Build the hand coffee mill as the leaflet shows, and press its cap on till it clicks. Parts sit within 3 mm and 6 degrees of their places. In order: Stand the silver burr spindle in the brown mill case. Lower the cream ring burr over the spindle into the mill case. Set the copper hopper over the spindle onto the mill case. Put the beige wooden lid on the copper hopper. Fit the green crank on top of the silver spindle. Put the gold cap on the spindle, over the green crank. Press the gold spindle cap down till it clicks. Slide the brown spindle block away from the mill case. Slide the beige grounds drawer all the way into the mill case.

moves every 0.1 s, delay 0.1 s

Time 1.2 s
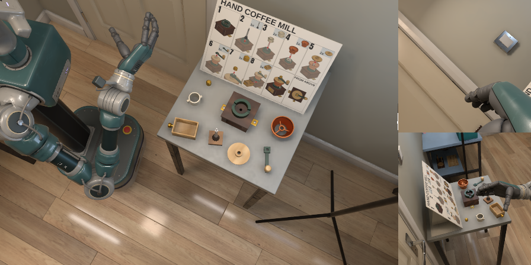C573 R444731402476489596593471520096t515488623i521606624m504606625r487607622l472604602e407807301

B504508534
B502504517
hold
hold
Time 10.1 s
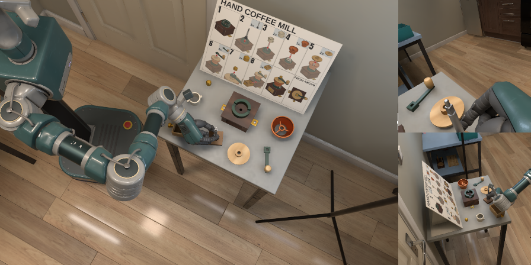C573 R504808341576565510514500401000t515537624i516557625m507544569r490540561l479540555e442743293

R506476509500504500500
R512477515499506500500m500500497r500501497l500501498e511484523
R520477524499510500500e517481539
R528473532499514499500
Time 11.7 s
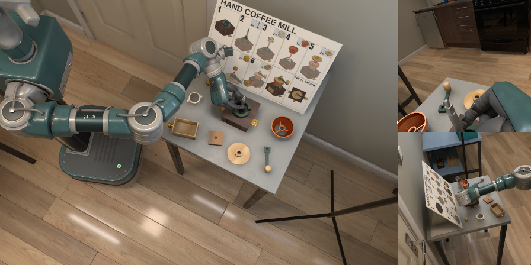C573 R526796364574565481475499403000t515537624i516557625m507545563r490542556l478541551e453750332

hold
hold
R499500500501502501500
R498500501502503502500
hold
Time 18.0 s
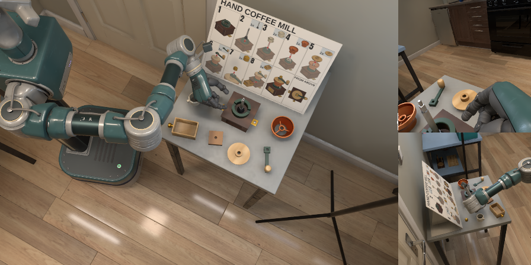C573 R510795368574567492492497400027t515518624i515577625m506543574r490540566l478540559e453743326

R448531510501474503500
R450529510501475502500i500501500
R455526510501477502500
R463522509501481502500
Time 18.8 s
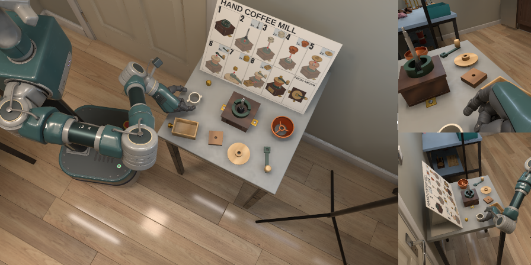C573 R480813375564570531543500410038t515510624i515583625m506543574r490540566l478540559e451745313

hold
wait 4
R505504503t500502500i500498500
R509509505t500507500i500493500m500500499r500500499l501500499
R511511506499499500500t500502500i500498500m500500501r500500501l501499500e505488517
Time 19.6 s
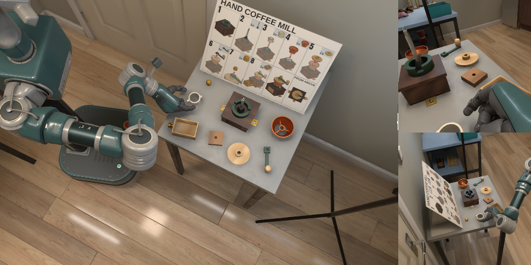C573 R481813376565570530543500410038t515510624i515583625m506543574r490540566l478540559e451745313

R510510506t500506500i500495500m500501500r500500499e505486517
R507505504499500499500t500501500i500498500m500500501r500500501l500500501e503492511
R502504502t500506500i500495500e500504501
Rt500504500i500495500e500503500
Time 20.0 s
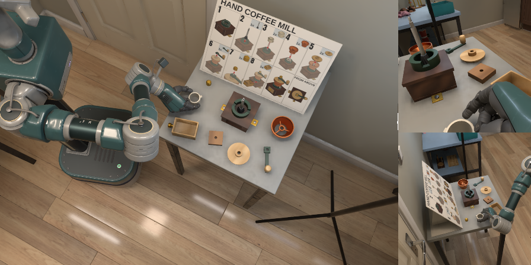C573 R486817378565570530543499410029t515516624i515577625m506544574r490540566l479539559e452742319

Rt500504500
Rt500499500i500496500
Rt500505499i500495499m500500499r500500499l500500499
Rt500512498i501489498m500500497r500500497l500500497
Rt501520496i502483496
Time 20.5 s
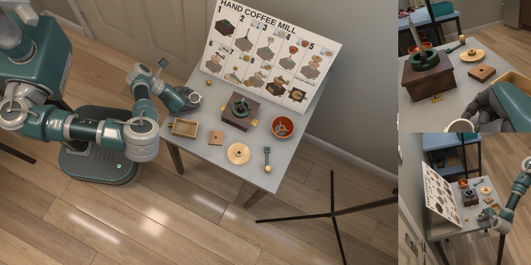C573 R486817377565570530543499410024t515519624i515573625m506543573r490540565l479539559e452743319

Rm500500497r500500497l501500497
Rt501519496i502482496m500500497r500500497l501501497
Rm500500497r500500497
R499495501m500500497r500500497l500501498
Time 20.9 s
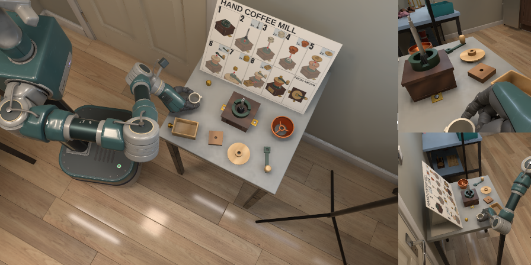C573 R486817377565570530543499410023t515520624i515572625m506543570r490540562l479540555e452743319

R500487501m500500497r500500497l500500498
R503478500500502500500
R507471499500504500500t502519496m500500497r500501497l500501498
R512467497500508500500
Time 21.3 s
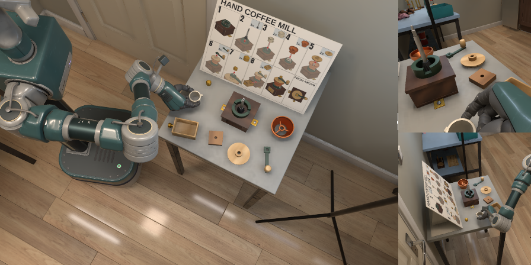C573 R486811377565570529542499409023t515520624i515572625m506543566r490540559l479540553e452740318

R518463495500511500500
R525459493500515499500m500501498r500501499l500501499
R531453492499518499500
R536450491499521499500
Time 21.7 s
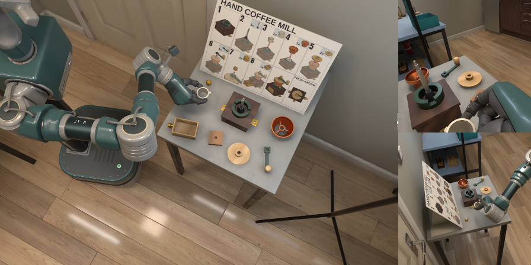C573 R497794374570570515523499403023t515520624i515572625m506544563r490542556l478542551e451731318

R540449490500523499500m500501499r499502499
R541454489500524500500e499478523
R542458489500524499500e499479530
R540465490500522499500e502497529
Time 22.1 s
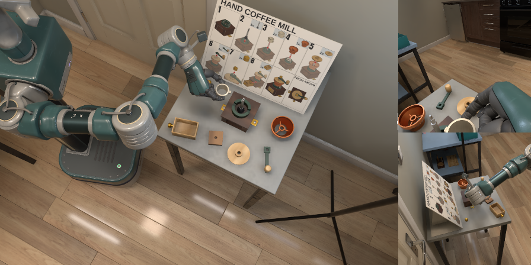C573 R511778369571570495494499400023t515520624i515572625m506545562r490543556l478542551e451725323

R534475491500519499500e506516527
R527492492500516499500e506527523
R520506494499512499500e505529522
R512523496499507499500e504530515
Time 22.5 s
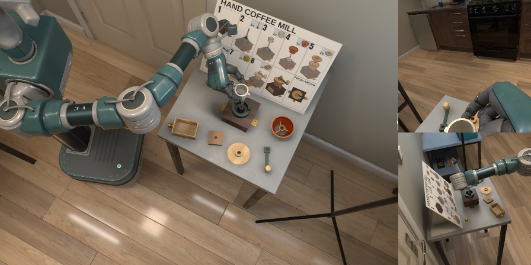C573 R524770364568570477469499405023t515520624i515572625m506545562r490543556l478542551e452727334

R505536498500503499500
R501545499
R499547500
R499541501
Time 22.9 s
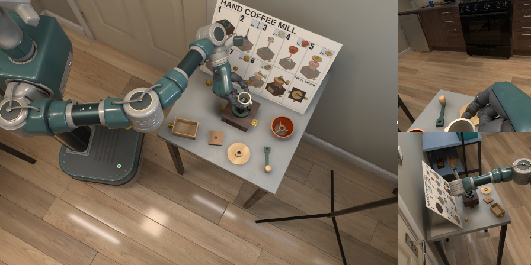C573 R527785363567569474465499406023t515520624i515572625m506545562r490543556l478542551e453738338

R498530501e499528502
R499517501
hold
hold
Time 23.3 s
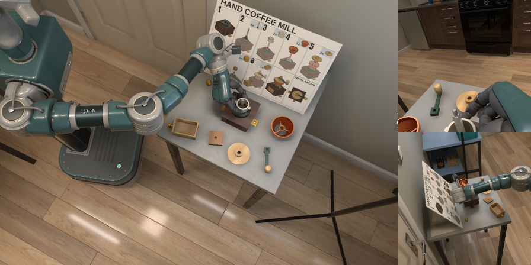C573 R527796363567569474465499406023t515520624i515572625m506545562r490543556l478542551e453748339

R498499501
hold
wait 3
R498500499
hold
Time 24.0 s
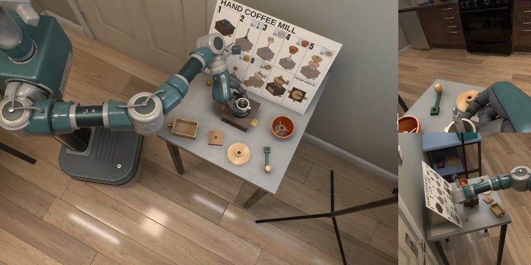C573 R526796363567569474465499406023t515520624i515572625m506545562r490543556l478542551e453748338

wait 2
R499499501
R499499501500500501500
R498500501
R498501501
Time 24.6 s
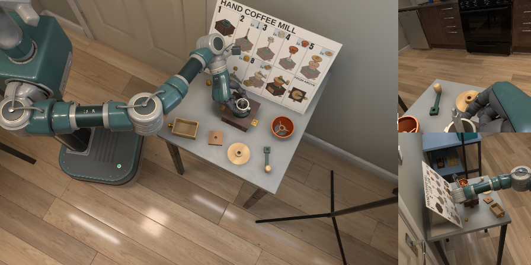C573 R526796363567570474465498406023t515520624i515572625m506545562r490543556l478542551e453749338

R498502501500499500500
R499503501
R499504500
R499505500
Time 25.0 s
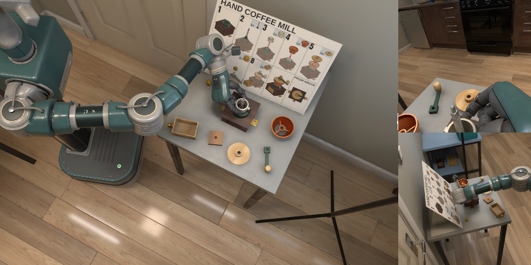C573 R526797364567570475466498406023t515520624i515572625m506545562r490543556l478542551e453749338

R499506500
R499506501
R498506501
R498505500
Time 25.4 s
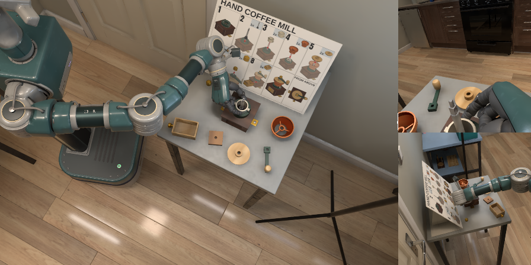C573 R526800364567570475466498406023t515520624i515572625m506545562r490543556l478542551e453750339

R499505500
R499504500
hold
hold
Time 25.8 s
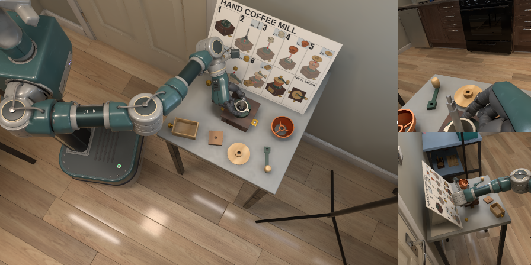C573 R526801364567570475466498406023t516520624i515572625m506545562r490543556l478542551e453751339

Rt500514497i502486497
Rt500505499i501495499
Rt500499500i500501500
Rt500499500
Rt499498500i499502500
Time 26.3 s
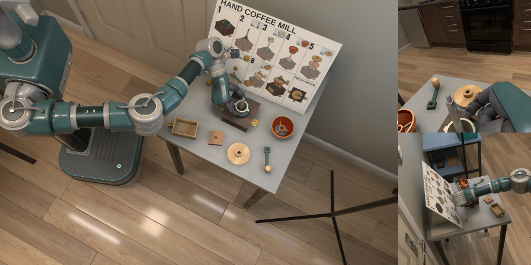C573 R526801364567570475466498406025t517519624i515574625m506545562r490543556l478542551e453751339

Rt499498500i499503500
Rt499494500i499507500m500499502r500499501l500499501
R499500500t498492500i499510500m500499506r500499502l500500503
R498498501t498492500i500511500r500498506l500499504
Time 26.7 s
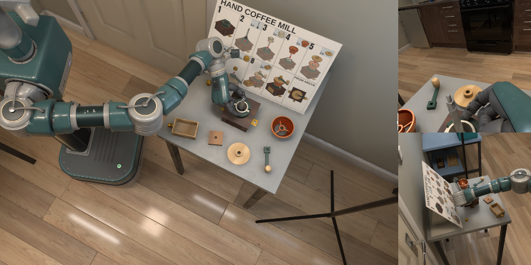C573 R526801364567570475466498406030t517515624i515576625m506544563r490542556l478542552e453751339

R493492502t499497500i500509500m500500506r500499504l501498506
R488483504t499498500i500503500m500500506r500499506l501498503
R482474506t500494500i500505500r500499505l500500502
R483469505500498500500t500489500i500509500m500500503r500499503l500500502
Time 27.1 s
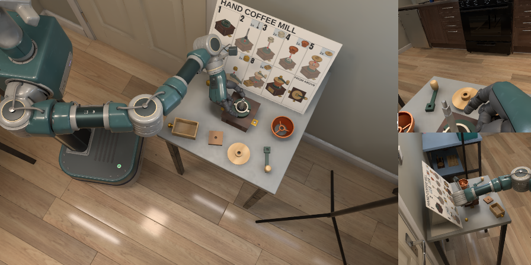C573 R523798365567570475466498406041t515509624i515586625m506544572r490541563l478540557e453750338

R492468501500496500500t500484500i500514500r500500502
R506471494500491500500t500487500i500512500m500500501
R521475486501484499500e499475474
R531479480501478498500l501499501e495470463
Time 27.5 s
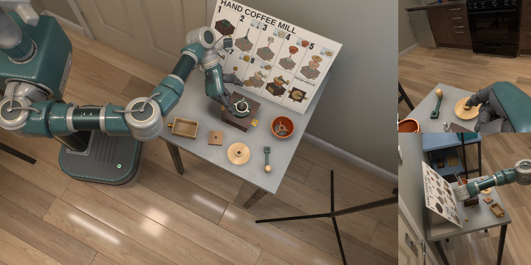C573 R522786364569570481474499403065t515492624i515602625m506544574r490540566l478540559e453742332

R535486476501474498500e493476458
R535492477500474498500
R532498480500476498500
R530503482500477498500
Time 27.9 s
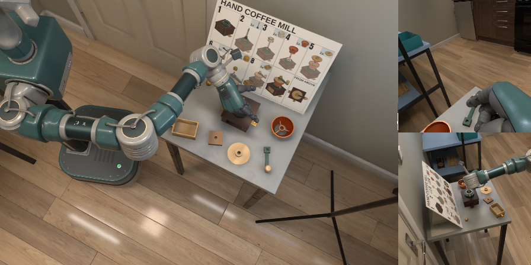C573 R537781356573568506508500400065t515492624i515600625m506544574r490540566l479539560e451733317

R533513480501476498500
R535526478501475498500
R534540479501476498500
R527548484500480498500
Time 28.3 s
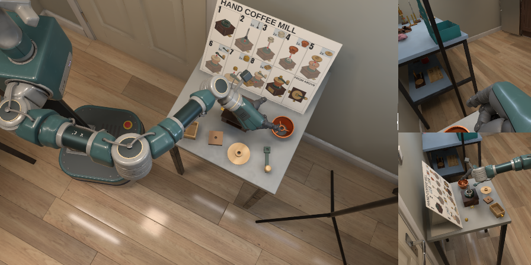C573 R550787349568567530539501408065t515492624i515600625m506544574r490540566l479539560e448736305

R519549490500486499500
R511543494500491499500
R506532497
R502521498500498499500
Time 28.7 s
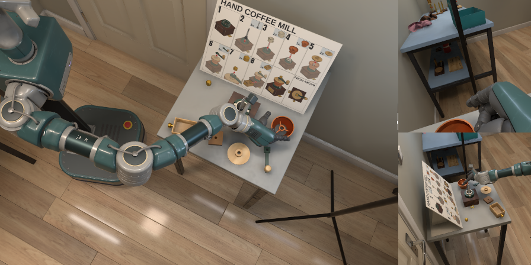C573 R557805345563566542556500417065t515492624i515600625m506544574r490540566l479539560e447747303

R500509500
R499503501
R499499501500500500500
hold
Rt500502500i500501500
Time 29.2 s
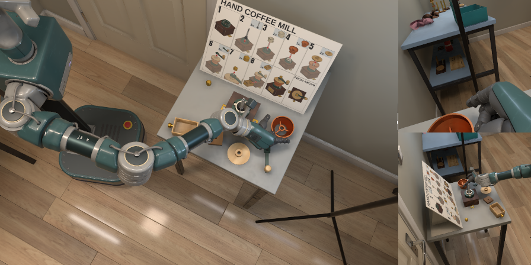C573 R558809344563565543556500417065t515492624i515600625m506544574r490540566l479539560e447751303

R503503504t500504501i500498501
R508507507t500501500i500501500
R510511510t500504501i500497501
R510510509500501500500t500499500i500502500
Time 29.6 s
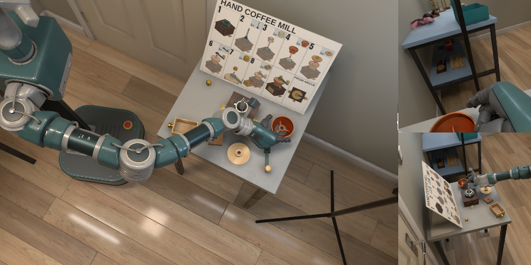C573 R560811346562565543557500418062t515494625i515600626m506544574r490540566l479539560e448752306

R507507506t500505500i500496500
Rt500509499i500491499
R500501501i500493499
Rt500501499i500498499
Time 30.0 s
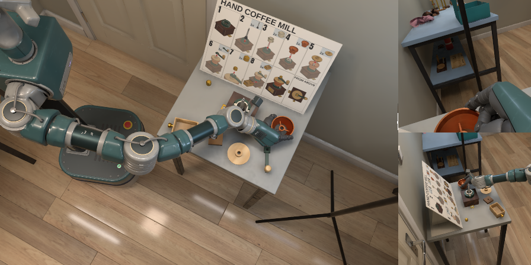C573 R563814348563565542556500417052t515501625i515593627m506544574r490540566l479539560e449755312

Rt500504501i500500501l500500499
Rt500512502i500491503m500500497r500500497l500500497
Rt501521501i501481502l501500497
Rm500500497r500500497
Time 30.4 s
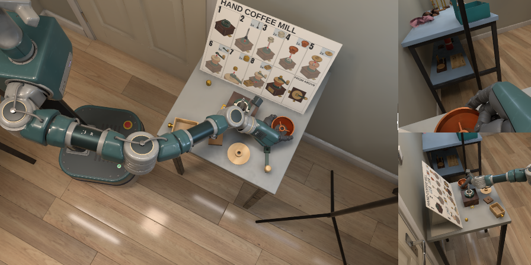C573 R563814348563565542556500417050t515503625i515593627m506544572r490540564l479539558e449755312

Ri501480501m500500497r500500497l501501497
Rm500500497
Rm500500497r500500497
Rm500500497r500501497l500500498
R499499501
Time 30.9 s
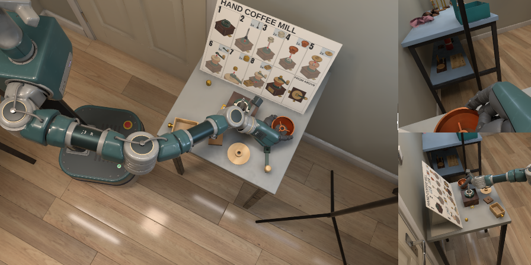C573 R563814348563565542556500417049t515504625i515592627m506544568r490540560l479540554e449755312

R498493501m500500497r500501497l500500498
R498486501
R496476502500499500500m500500497r500501498l500501499
R492471504500497500500
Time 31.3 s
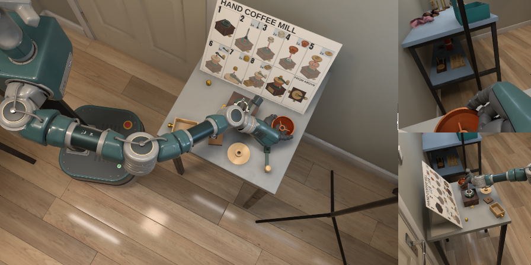C573 R563811348563565542556500417049t515504625i515592627m506544565r490541557l479540552e449754311

R487467505500496500500
R483467507499494500500m500501499r499501499l500501499
R478462509500493500500
R473456511500491500500e490468476
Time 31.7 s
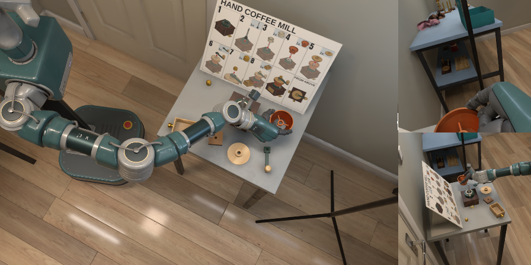C573 R558800349561566545560500420049t515504625i515592627m506544563r490542556l478541551e448746304

R468451513500489500500e486464474
R465451514500488500500
R463455515500487500500
R462458515500487500500
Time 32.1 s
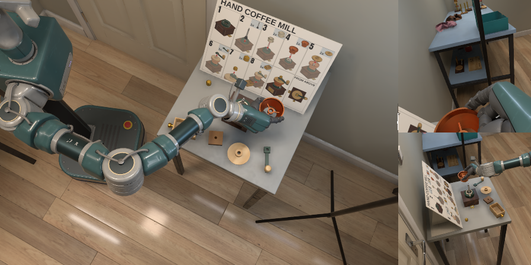C573 R547782354554565553570500429050t515504625i515592627m506545562r489542556l478542551e442733293

R465466515500487501500
R469473514500489501500
R475486511500491500500
R479496509500493500500
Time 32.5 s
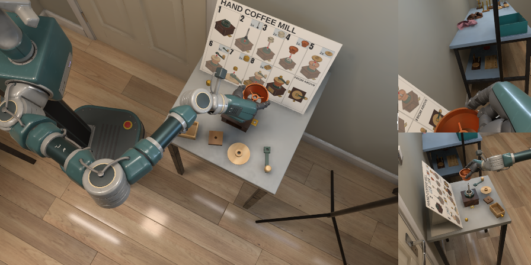C573 R533768360544566561581500441050t515504625i515592627m506545562r489542556l478542551e435724285

R486511506500495500500e497502495
R492520504500497500500e501509498
R497525502
R499520502
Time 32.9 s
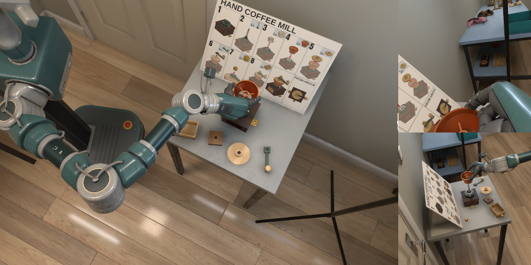C573 R527770362540566564585500447050t515504625i515592627m506545562r489542556l478542551e433724283

R499511501
hold
hold
R499499501
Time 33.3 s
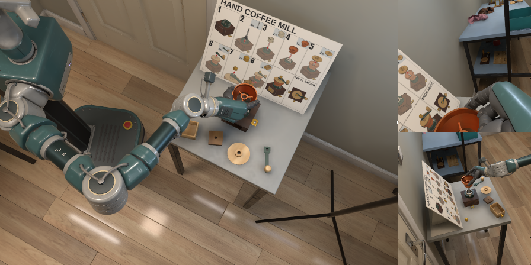C573 R527776362540565564585500448050t515504625i515592627m506545562r489542556l478542551e434728282

hold
hold
hold
R499500502
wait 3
R499502502500502500500
R498507502500503500500
